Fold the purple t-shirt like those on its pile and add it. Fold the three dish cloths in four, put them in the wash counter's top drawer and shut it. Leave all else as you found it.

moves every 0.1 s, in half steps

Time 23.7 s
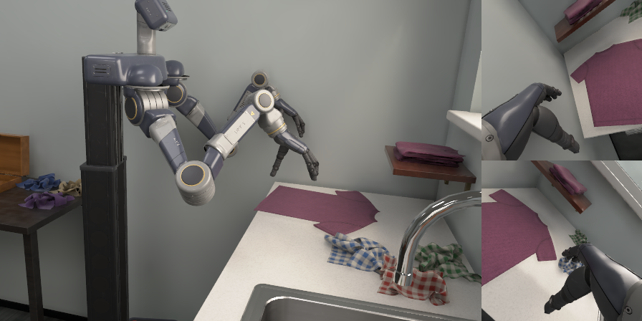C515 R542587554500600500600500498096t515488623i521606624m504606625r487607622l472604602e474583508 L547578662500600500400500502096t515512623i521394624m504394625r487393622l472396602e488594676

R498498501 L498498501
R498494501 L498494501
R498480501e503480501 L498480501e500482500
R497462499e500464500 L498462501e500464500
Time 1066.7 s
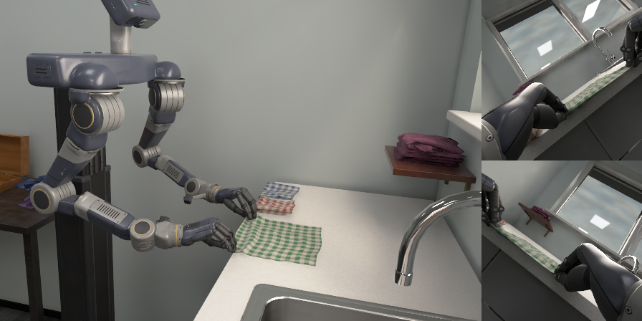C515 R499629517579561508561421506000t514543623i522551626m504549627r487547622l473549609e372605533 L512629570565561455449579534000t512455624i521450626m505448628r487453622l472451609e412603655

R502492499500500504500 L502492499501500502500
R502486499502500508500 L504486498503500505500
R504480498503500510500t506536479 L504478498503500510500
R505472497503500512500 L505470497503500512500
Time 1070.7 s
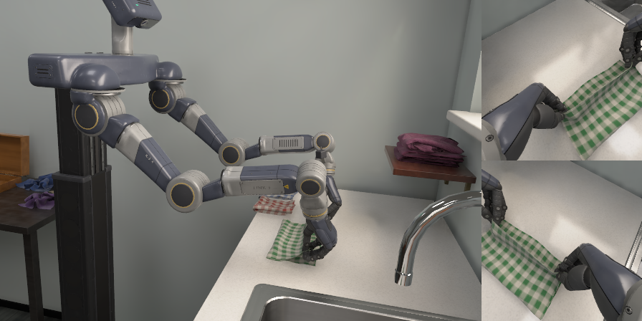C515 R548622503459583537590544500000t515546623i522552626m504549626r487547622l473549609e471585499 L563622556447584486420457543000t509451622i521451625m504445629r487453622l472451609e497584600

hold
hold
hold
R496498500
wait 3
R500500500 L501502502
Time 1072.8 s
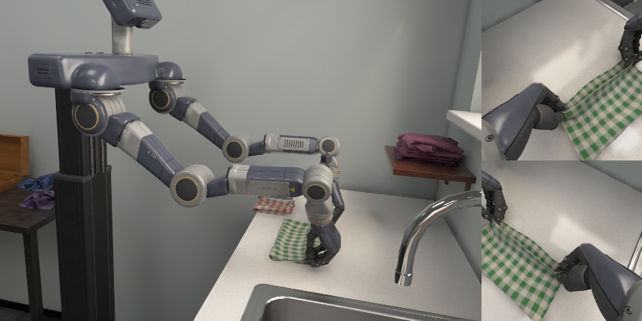C515 R550625502457582538589546500000t514545622i522555626m505555626r487555622l471557610e473581498 L565625555444582487422454543000t510450620i521449625m502442627r487445622l471443610e500579599

Rt501479503i499516500m499514499r500511500l501508499 Lt506526504i500481500m502491498l501489499
R496498502502500499500t500488502i500509500m500507499r500505500l501506499 Li500489499r501494500l501494499
Rt500497500i500502499m500502500 Lt500505501i500497500l500496500
Ri500498499 Lt500499500i500501500m500499500r500497500
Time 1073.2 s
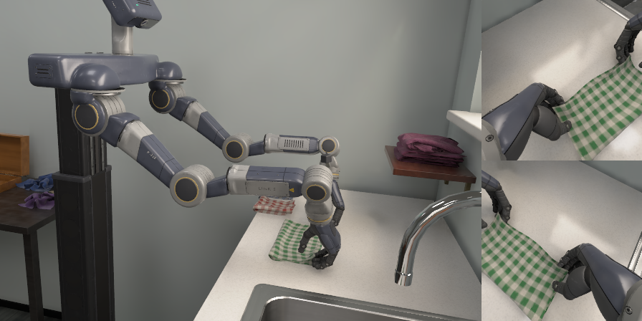C515 R550625502457582538589546500026t515526625i521568626m504567625r487566622l472568609e473581498 L565625556444582487422454543028t515475624i521431625m504434625r488435621l473432609e500579599

Rm500499500
Lt500498500r500497500
Li500501500
Lr500498501
hold
L496500500498500501500
Lr499498501
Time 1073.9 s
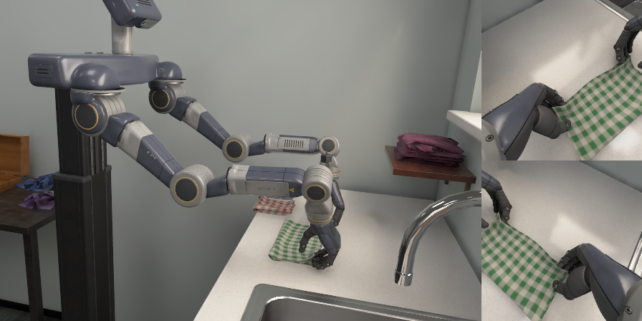C515 R550625502457582538589546500024t515527624i521566625m504566625r487566622l472569609e473581498 L565625555444582487422454543024t515473624i521434625m504434625r488434621l472431609e500579599

R497498499
L496500502
hold
hold
R496498502499500498500 L496500502499500498500
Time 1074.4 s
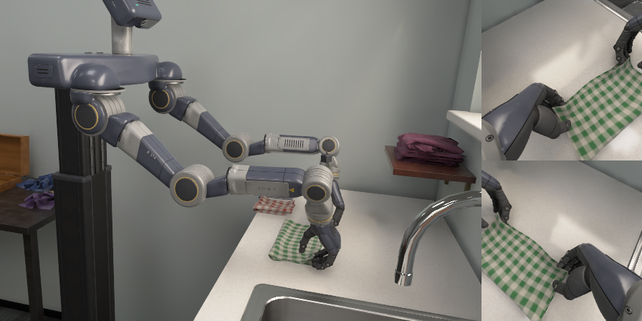C515 R550625502457582538589546500024t515527624i521566625m504566625r487566622l472569609e473581498 L565625555444582487422454543024t515473624i521434625m504434625r487434622l472431609e500579599

R498498501498500496500 L496500502500500496500
R500498500498500492500 L500500500498500492500r500497501
R503498501497500486500 L503498501496500487500
R503496501495502480500 L503498501495500480500
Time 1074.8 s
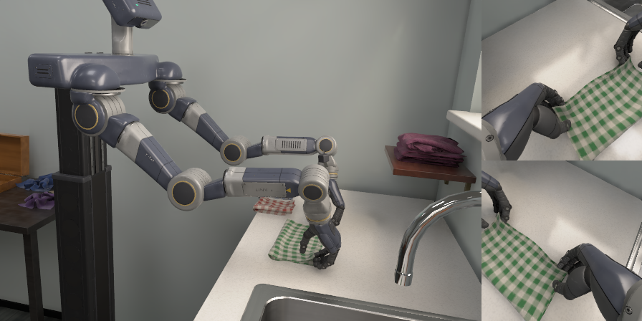C515 R551625502463585537592540500024t515527624i521566625m504566625r487566622l472569609e471584499 L565625555450585486420460544024t515473624i521434625m504434625r487433622l472431609e498583600

R504496498493502477500 L504496500495500476500
R505496497493500477500 L506496499495500476500r500498500
R509498496493500477500 L509496500493500477500r500500499
R509498496493500477500 L511496499493500477500r500502499
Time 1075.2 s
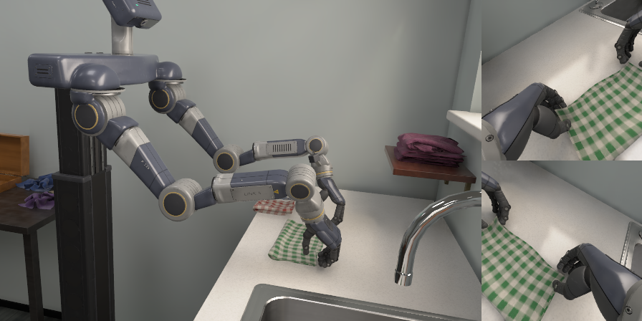C515 R554624501479592533597523497024t515527624i521566625m504566625r487566622l472569609e466592500 L568625555466592482414476545024t515473624i521434625m504434625r487431622l472431609e492591601

R509498496495500476500 L511496499494500474500
R513496494494500474500 L511496499494500474500
R514494493492500475500 L513496498493500477500
R516492492493500477500 L517492498493500477500
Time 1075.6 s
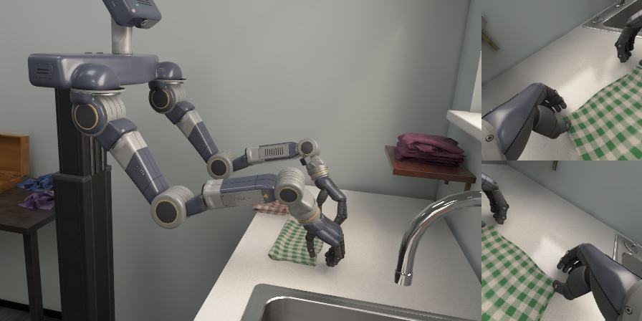C515 R557624499496596528600505497024t515527624i521566625m504566625r487566622l472569609e461597501 L572624554483596478411495546024t515473624i521434625m504434625r487433621l472431609e487596603

R516490492495500476500 L516490501493500477500
R511488495496500478500 L510488502494500478500
R503486496497500484500 L504486503497500484500
R496480497497500490500 L499480503497500490500
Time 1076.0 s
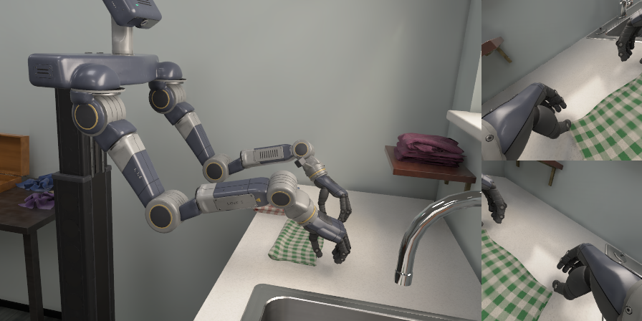C515 R561622498511596524599489497024t515527624i521566625m504566625r487566622l472569609e458600502 L575622554498597474412511546024t515473624i521434625m504434625r487433621l472431609e484600604

R495476498497500495500 L497476504497500495500
R495472498498500496500 L495470504498500496500
R495468498498500496500 L494466505500500496500
R496466500500500496500 L494466505500500496500
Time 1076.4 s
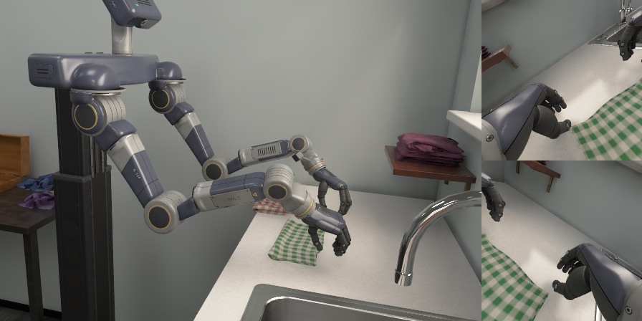C515 R560616497515596523599485497024t515527624i521566625m504566625r487566622l472569609e457600502 L575616555502596473412515545024t515473624i521434625m504434625r487433621l472431609e483600604

R496470500 L493472504
R497480499499500498500 L495480503499500498500
R497486499 L496488502
L496494502
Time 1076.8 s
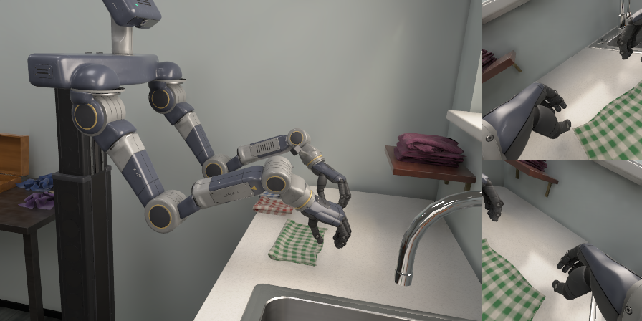C515 R560611497517596523599484497024t515527624i521566625m504566625r487566622l472569609e458600501 L574612555503596473412516545024t515473624i521434625m504434625r487433621l472431609e484600604

hold
L498498501
hold
Rt500503500i500497500m500496500r500495500l500496500 Lt500505500i500495500m500496500r500496500l500496500
R496498502500498500500t500504500i500496500m500495500r500494500l500495500 L497498504t500507500i500493500m500493500r500493500l500493500
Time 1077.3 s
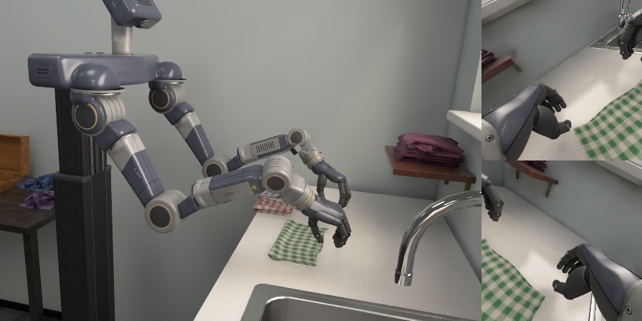C515 R560611497516596523599484497021t515529624i521565625m504564625r487564622l472567609e458600501 L574611556503596473412516545029t515475624i521431625m504431625r487431621l472429610e484600604

R495498503498494501500t500504500i500496500m500495500r500494500l500495500 L495496509499500498500
R491496504498488501500t500504500i500496500m500495500r500494500l500495500 L495492516501500497500
R488496508496482500500t500503500i500496500m500495500r500494500l500495500 L491490522502500495500
R485494510494476501500t500503500i500496500m500495500r500494500l500495500 L487488529502500495500t500501500
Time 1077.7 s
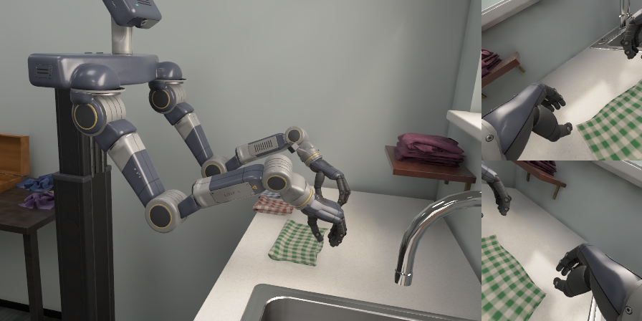C515 R558611498513597522598485508011t515533624i521560625m504558625r487556622l472560609e458599500 L573610559506596473413518545038t515479624i521427625m504427625r487426621l472424609e482601606

R481494511494472501500t500504500i500495500m500495500r500494499l500495500 L485488534502502495500
R482494513494470501500i500495500m500495500l500495500 L485484538501502493500
R482496513492468502500t500504500i500495500m500495500r500498500l501495500 L482486540503502492500
R482496513492468502500t500504500i500495500 L482486540503500492500
